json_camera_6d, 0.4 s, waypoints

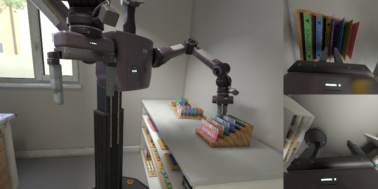R -120 -1 312, -5 98 19, -64 12 -76, 110. L 499 129 864, -2 100 4, -99 -2 -15, 20. Base. Camera 1198, 4 -98 -19
{"right": {"position": [-0.120, -0.001, 0.312], "rotation": [0.766, 0.158, -0.623, -0.642, 0.119, -0.758], "gripper": 0.110}, "left": {"position": [0.499, 0.129, 0.864], "rotation": [0.147, 0.048, -0.988, -0.989, -0.018, -0.148], "gripper": 0.020}, "base": [0.000, 0.000, 0.000]}

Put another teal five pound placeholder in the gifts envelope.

{"right": {"position": [-0.120, -0.001, 0.312], "rotation": [0.766, 0.158, -0.624, -0.642, 0.119, -0.758], "gripper": 0.110}, "left": {"position": [0.500, 0.116, 0.863], "rotation": [0.148, 0.048, -0.988, -0.989, -0.018, -0.149], "gripper": 0.020}, "base": [0.000, 0.000, 0.000]}
